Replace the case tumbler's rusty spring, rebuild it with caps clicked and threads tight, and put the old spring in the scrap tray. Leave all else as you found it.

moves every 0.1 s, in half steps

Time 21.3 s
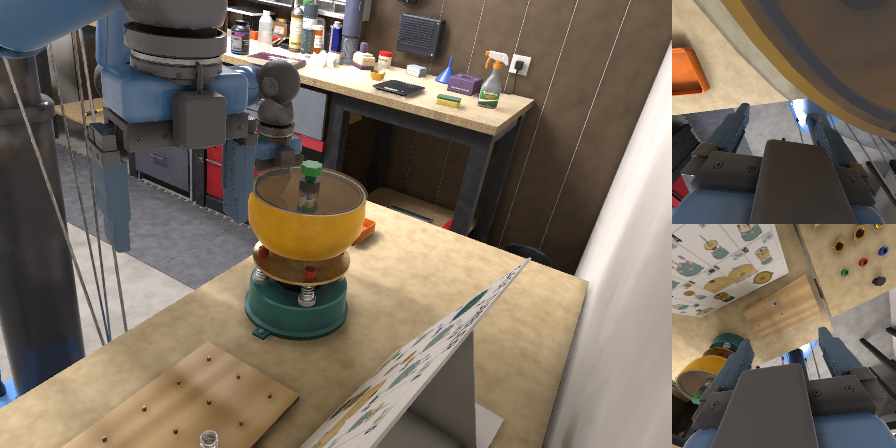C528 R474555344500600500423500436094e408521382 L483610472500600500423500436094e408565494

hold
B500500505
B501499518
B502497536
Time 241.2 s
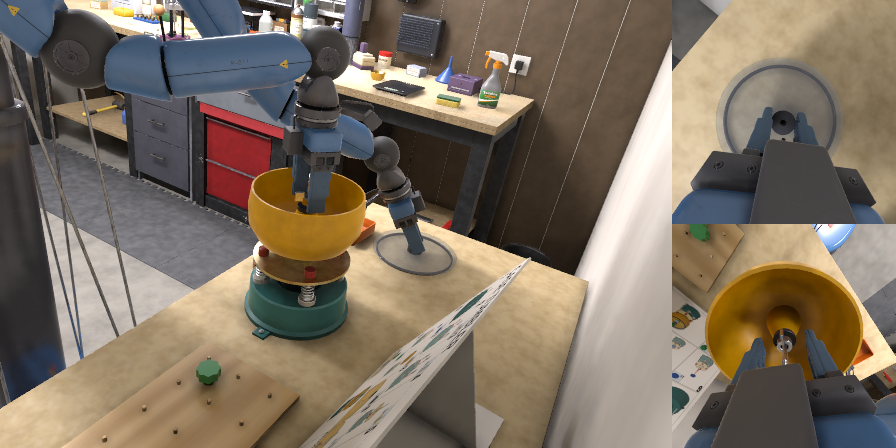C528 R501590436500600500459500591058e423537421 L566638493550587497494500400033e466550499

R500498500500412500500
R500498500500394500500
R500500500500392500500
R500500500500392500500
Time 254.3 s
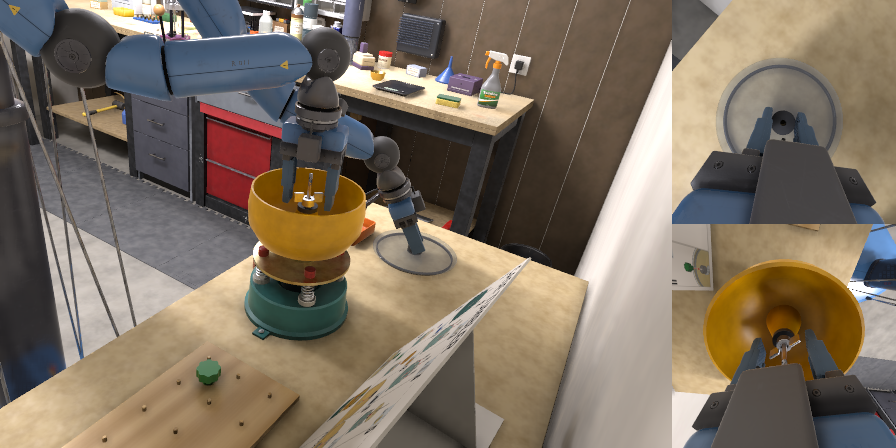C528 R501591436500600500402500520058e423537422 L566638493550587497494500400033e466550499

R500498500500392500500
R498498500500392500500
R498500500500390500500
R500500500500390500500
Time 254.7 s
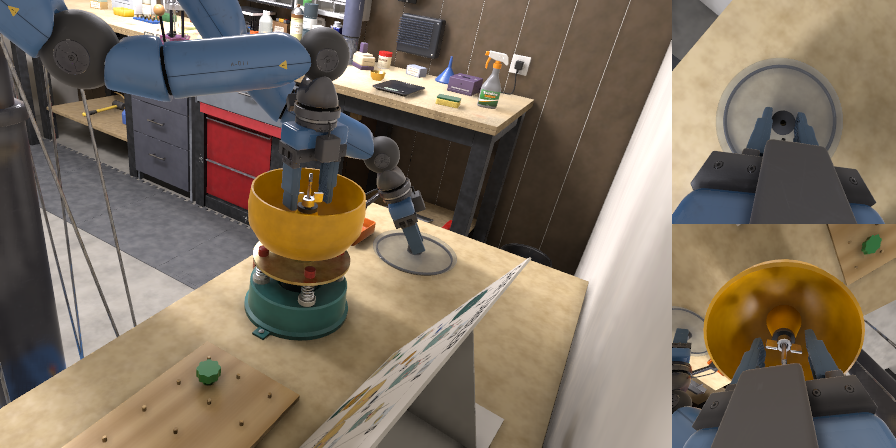C528 R501591436500600500419500441058e422537422 L566638493550587497494500400033e466550499

R500500500500392502500
R500500500500392502500
R500500500500390500500
R500498500500390500500
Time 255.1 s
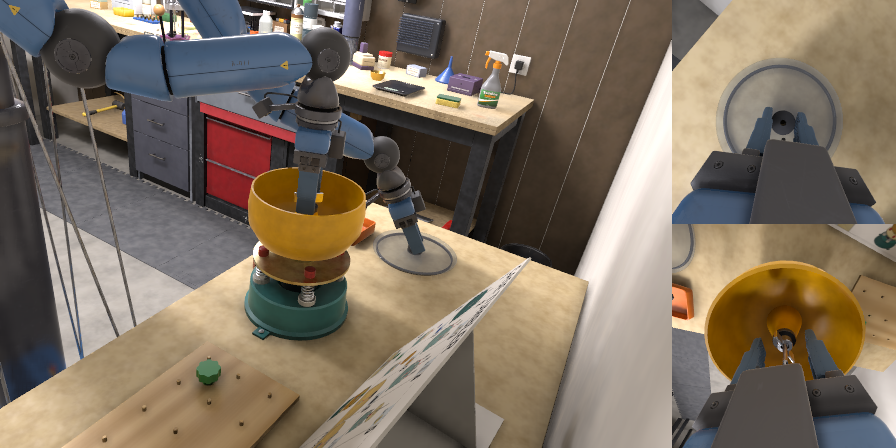C528 R501591436500600500501500400058e423537422 L566638493550587497494500400033e466550499

R498498500500392500500
R500500500500392500500
R500500500500390500500
R500498500500390500500
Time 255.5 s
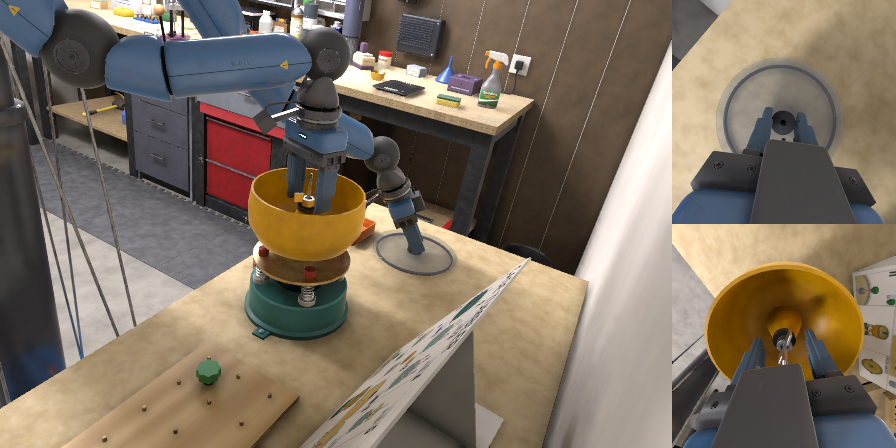C528 R501590436500600500575500434058e423537422 L566638493550587497494500400033e466550499

R498500500500392500500
R498500500500392500500
R500500500500390500500
R500500500500390500500
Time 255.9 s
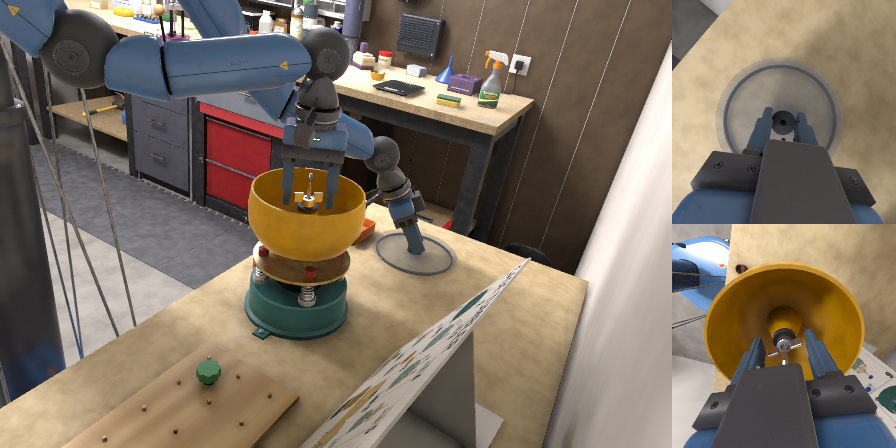C528 R501591436500600500599500511058e423537421 L566638493550587497494500400033e466550499

R500498500500392500500
R500498500500392500500
R500500500500390500500
R500500500500390500500
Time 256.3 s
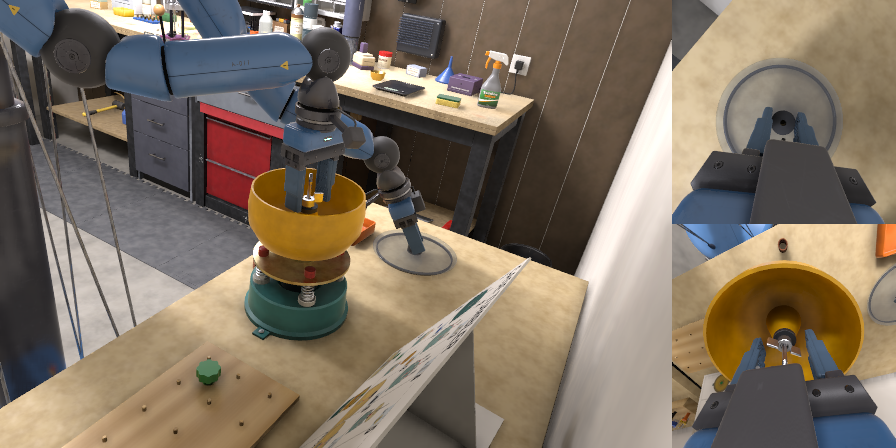C528 R501591436500600500558500581058e423537421 L566638493550587497494500400033e466550499

R500498500500392500500
R498498500500400500460
R498500500500438500460
R500500500500478500460
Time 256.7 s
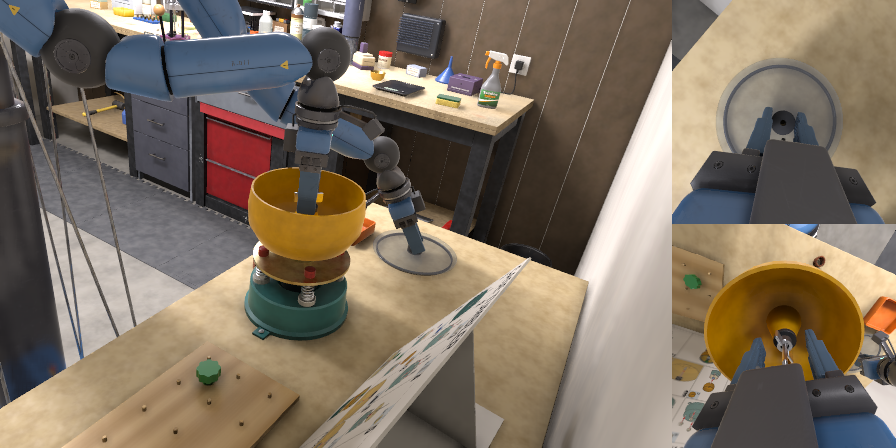C528 R501591436500600500504500600054e423537421 L566638493550587497494500400033e466550499

hold
R500500502500500498460
R500500502500500498467
hold
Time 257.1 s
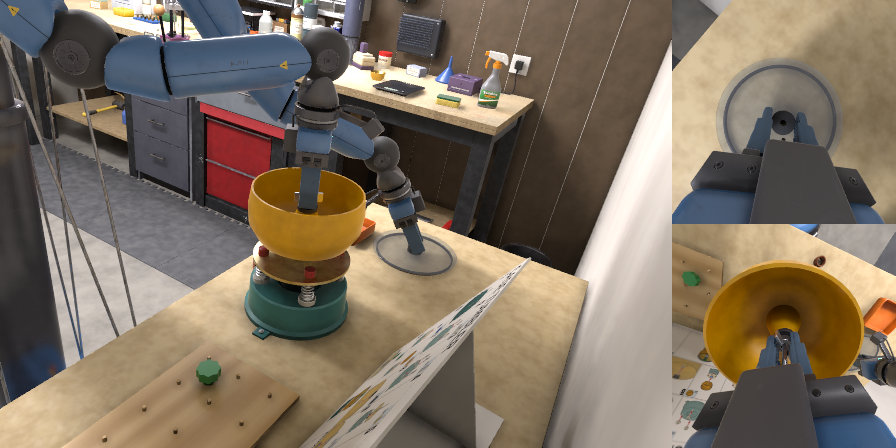C528 R501590436500600500503500600019e423537421 L566638493550587497494500400033e466550499

hold
hold
R498500500
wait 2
R498500500500544502500
R498500500500588502500
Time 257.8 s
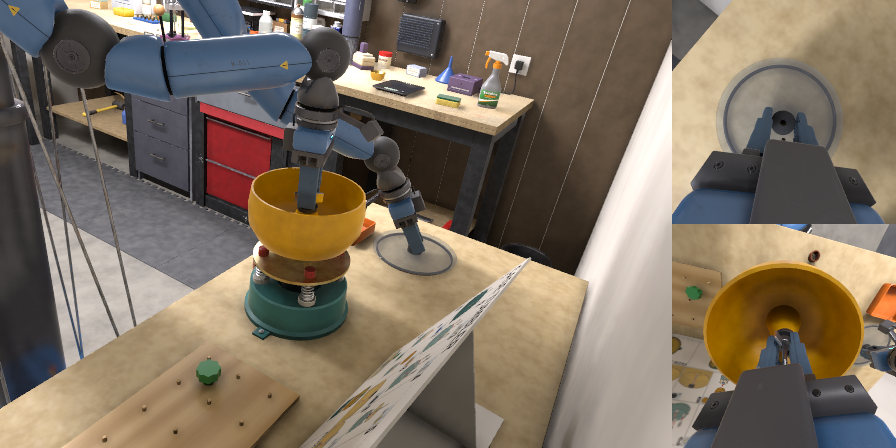C528 R501590436500600500526500597019e423537421 L566638493550587497494500400033e466550499

R500500500500602500500
R500500500500602500500
R500500500500602500500
R500500500500602500500
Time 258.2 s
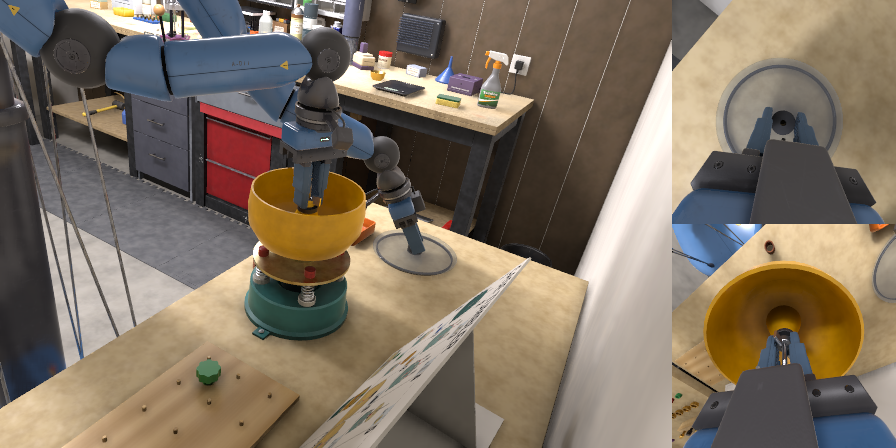C528 R501591436500600500587500550019e423537421 L566638493550587497494500400033e466550499

R500500500500602500500
R500500500500602500500
R500500500500602500500
R500500500500602500500
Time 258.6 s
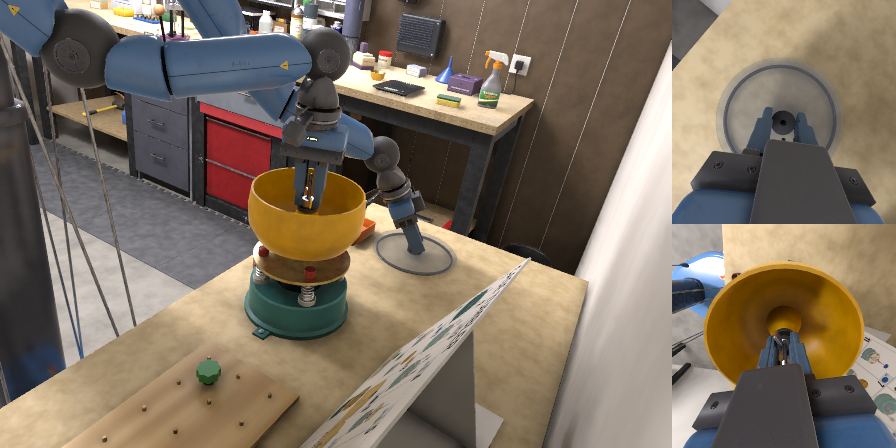C528 R501591436500600500597500475018e423537421 L566638493550587497494500400033e466550499

R500500500500602500500
R500500500500602500500
R498500500500602500500
R498500500500602500500
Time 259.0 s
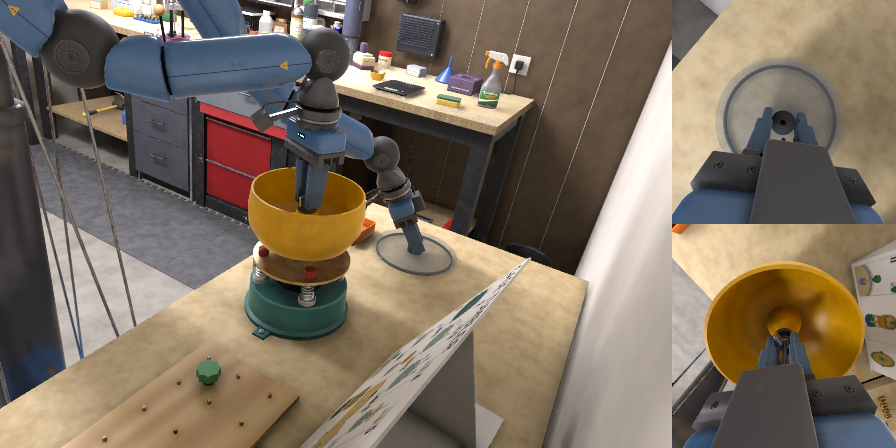C528 R501591436500600500551500414018e423537421 L566638493550587497494500400033e466550499

R498500500500602500500
R498500500500604500500
R500500500500604500500
R500500500500602500500
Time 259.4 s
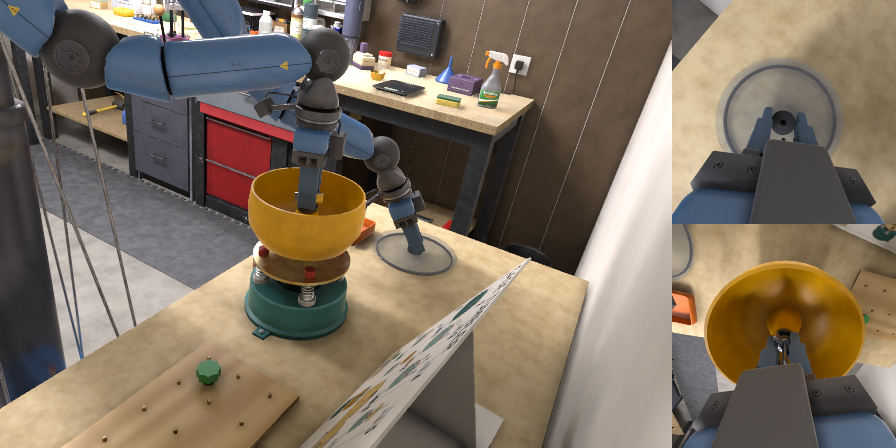C528 R501591436500600500475500403018e423537421 L566638493550587497494500400033e466550499

R500500500500602500500
R498500500500602500500
R498500500500602500500
R498500500500602500500
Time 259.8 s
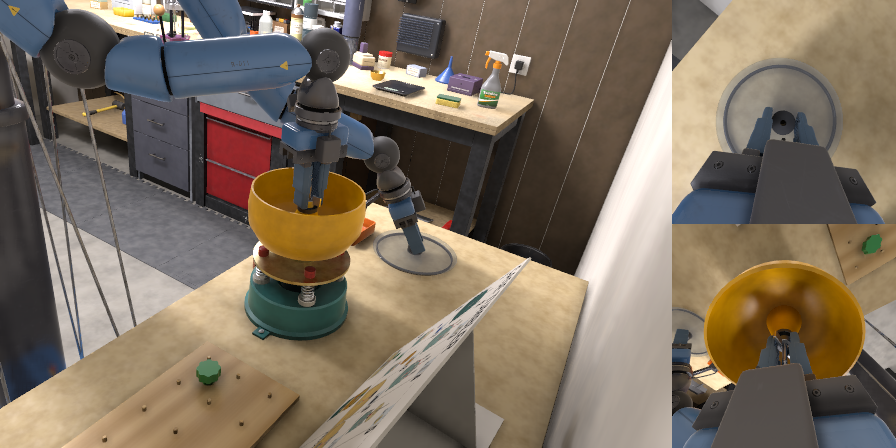C528 R501591436500600500419500441018e423537422 L566638493550587497494500400033e465550499

R500500500500602500500
R500500500500602500500
R500500500500604500500
R500500500500598500500
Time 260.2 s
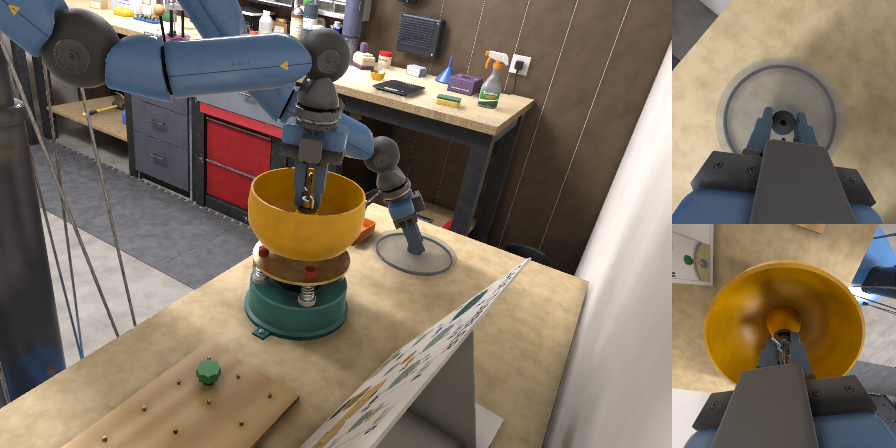C528 R501591436500600500403500522019e423537422 L566638493550587497494500400033e466550499

R500500500500562500500
R500500500500526500500
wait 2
R500500500500508500521
hold
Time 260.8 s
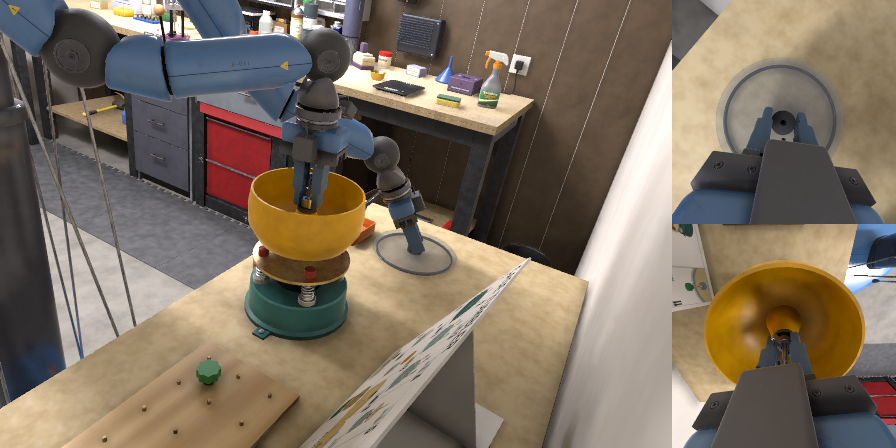C528 R501591436500600500407500537019e423537422 L566638493550587497494500400033e466550499

hold
hold
hold
hold
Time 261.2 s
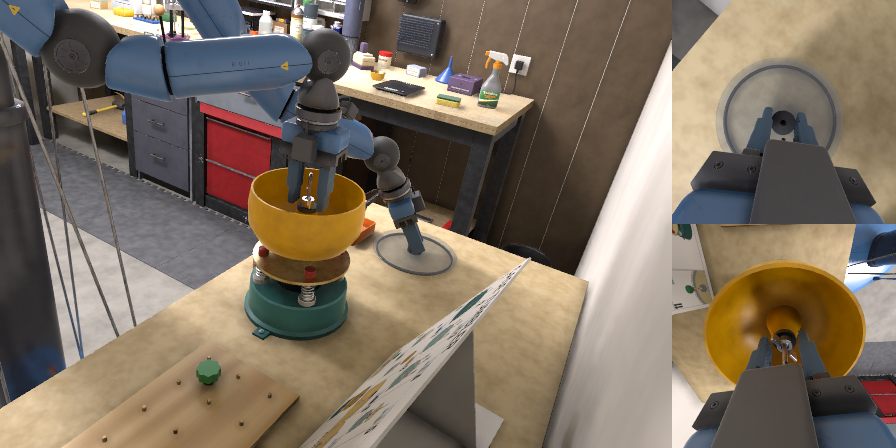C528 R501591436500600500408500540040e423537422 L566638493550587497494500400033e466550499

R500496500 L500496500
R500480500 L498484500
R498460500 L498464500
R498438502 L493434494
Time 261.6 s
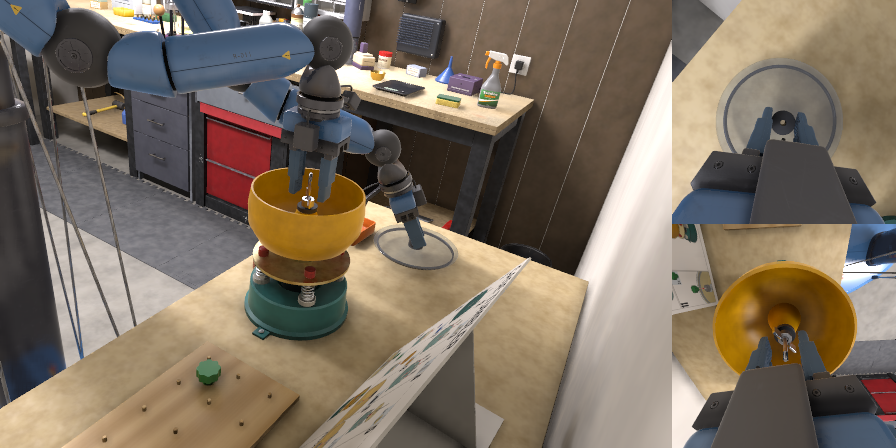C528 R501585436500600500409500541040e423537422 L565632493550587497494500400033e463552499

R498428502500500500512 L484406487500504500500
R496438497500498498500 L471390473500508500500
R494460491501490496500 L461386463500510500500
R485482472500468492500 L454388458500512502500
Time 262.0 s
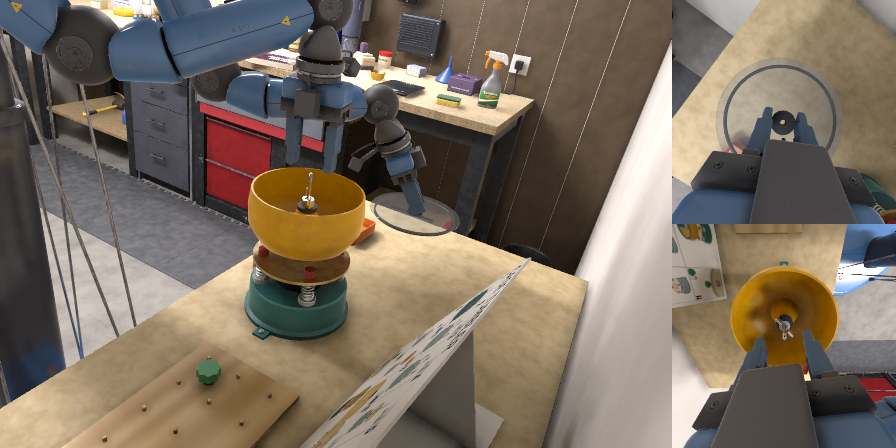C528 R501573434502600500406502534052e424536421 L558609487549587494489500401033e451558498

R475494452499444487500 L449392452502514502500
R468504436497426487500 L444396445502516502500
R464512429492416488500 L439402440500518502500
R463518431490412490500 L432408437500518500500
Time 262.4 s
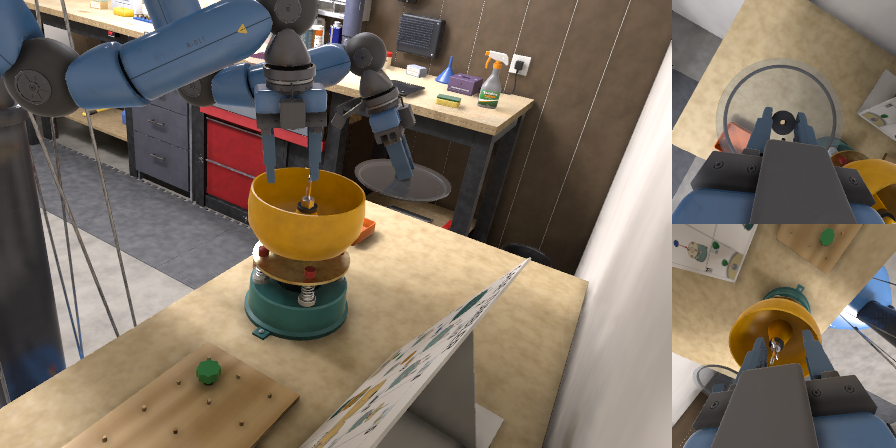C528 R493575420512599501403512477052e414546415 L546586475547587488476500403033e444561496

R465520435487410493500 L426414433500520500500
R466522440485410495500 L423422429500522502500
R467526442484410497500 L420432424500522502500
R469532442484410499500 L414444421500524500500
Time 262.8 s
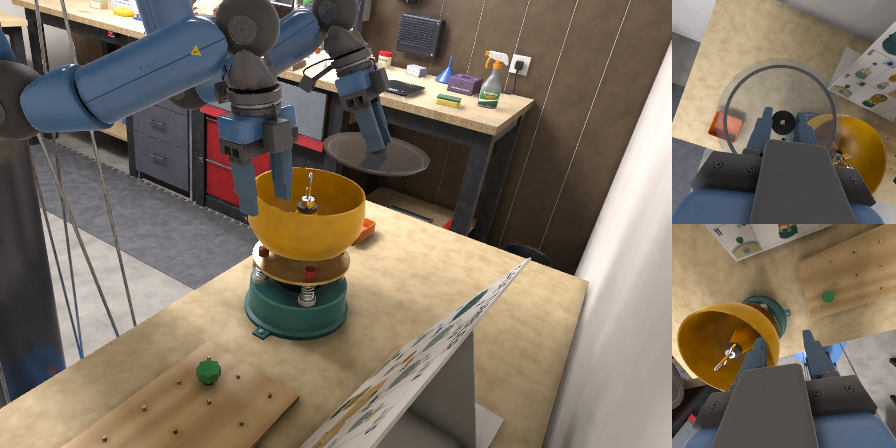C528 R487579408516599500434510425052e404553409 L530571461545588482463500407033e440562493

R471536445484410501500 L411456416498524500500
R470540449483410503500 L409474416498524500500
R469544451485410505500 L411490418498524500500
R473550453486410507500 L425506431498522498500
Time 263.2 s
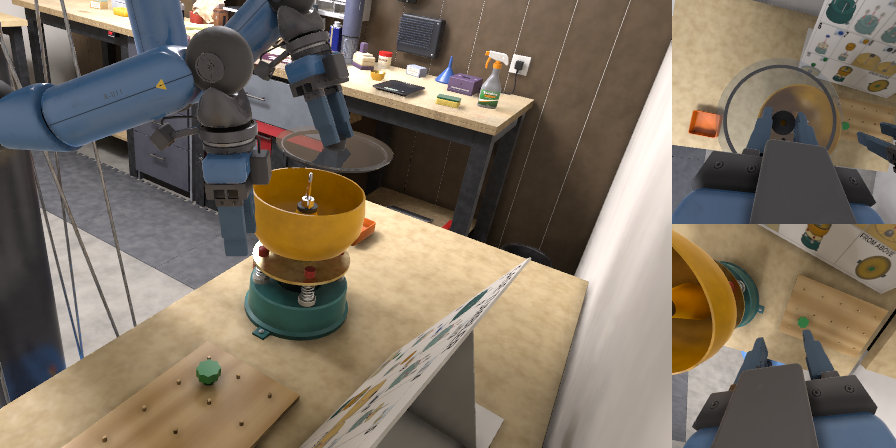C528 R480590395514599499505498400052e397557405 L509565441542587473446500416033e432564490

R475558456486410507500 L444520447500516498500
R476572460488412510500 L466524466500510500500
R477584464492414511500 L483520482
R481596472496422511500 L493512494498502500500
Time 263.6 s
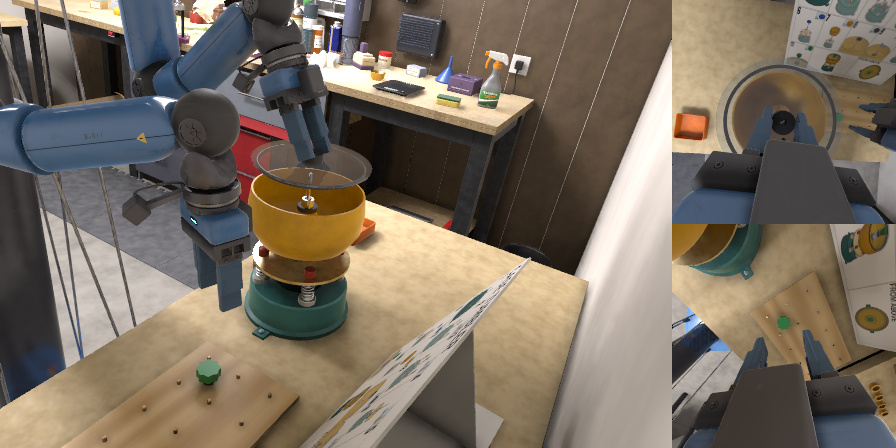C528 R475604387508600499560494420052e393559403 L502570435540587471441500419033e427565491

R484604480498436512500
R488594487500458510500
R493576494501478506500 L500498500
R496550497500490502500
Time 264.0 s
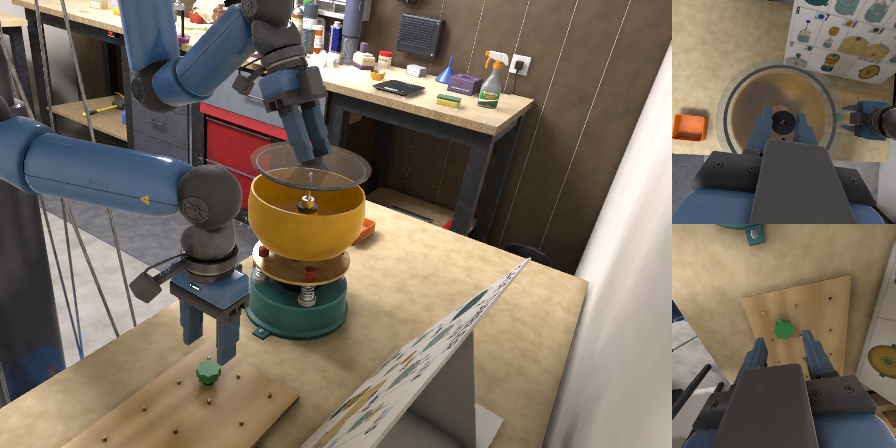C528 R472627384500600500584500447052e395558401 L502570435540586470440500420033e426565492

R498530500
R500514500500500500500
hold
hold
hold
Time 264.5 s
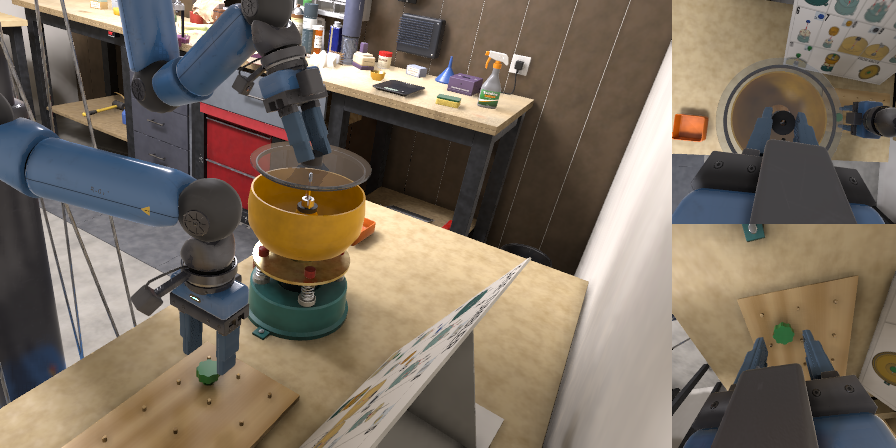C528 R473629384500600500585500447052e395557401 L502570435540586470440500420033e426565492

hold
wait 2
R500512502 L500506500
R500526502 L500516500
R500534500 L500518500
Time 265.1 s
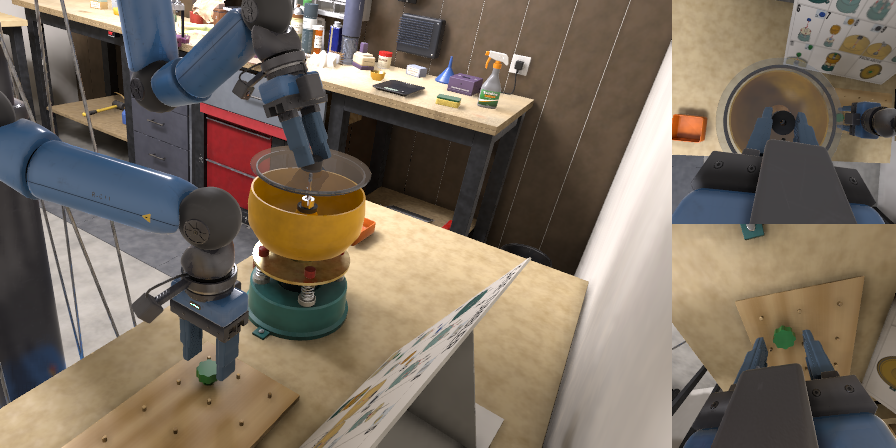C528 R472633384500600500585500447052e396557401 L502573435540586470440500420033e425565492

R500536500 L500516500
R500528500 L500510502
R500518500
R498508500 L498498502
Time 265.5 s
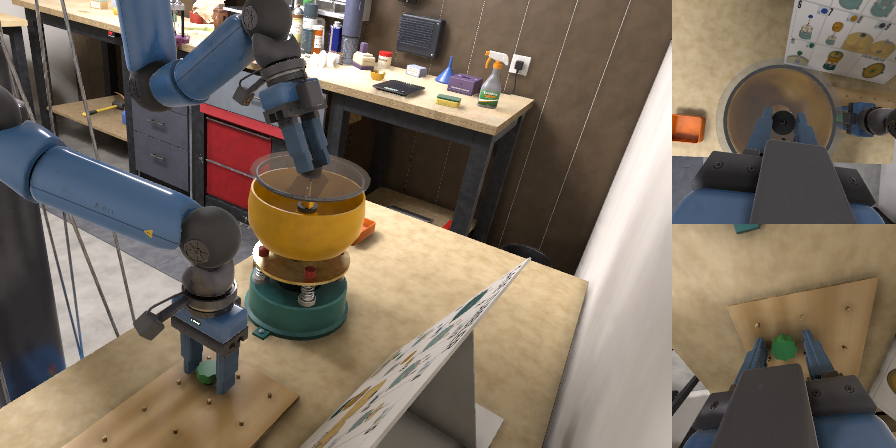C528 R473639384500600500585500447052e398556400 L503575435540586470440500420033e424565493

L496498501
L496500499
L498500498
L500502498
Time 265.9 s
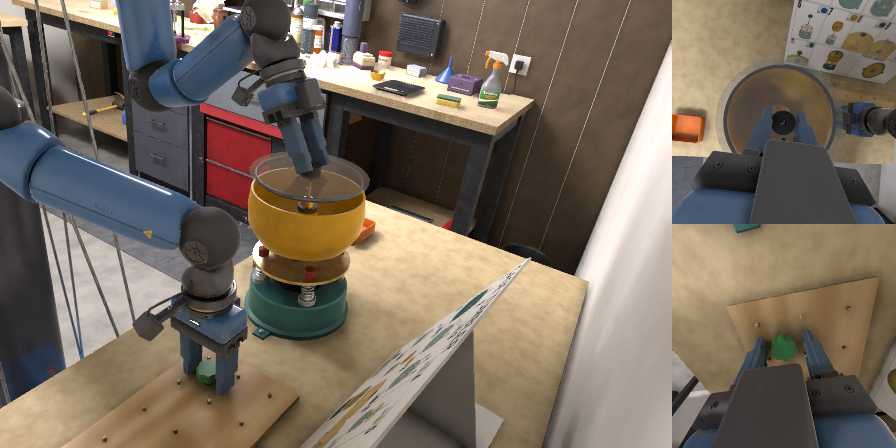C528 R472639384500600500585500447052e398556400 L502575435541586470440500420033e424565494

L500502500
hold
hold
R500500502500500500460
R500500502500500500460
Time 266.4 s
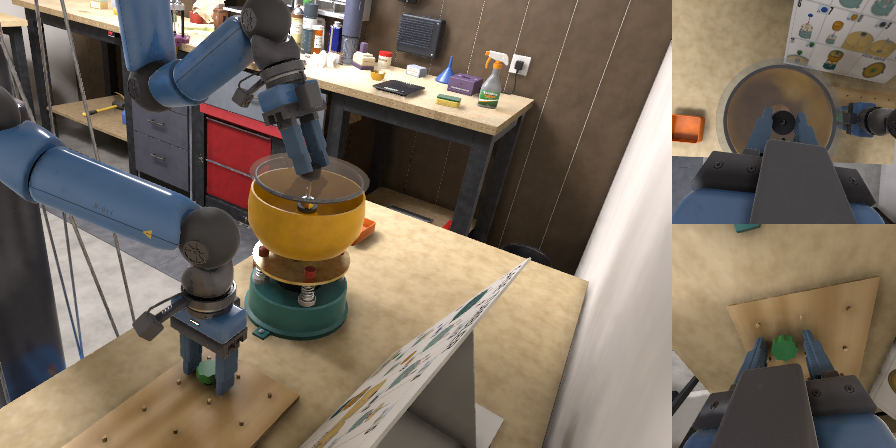C528 R472639384500600500585500447052e398556400 L502575435540586470440500420033e424565494

R500498500500500500460
hold
R500500500500500500462
hold
hold
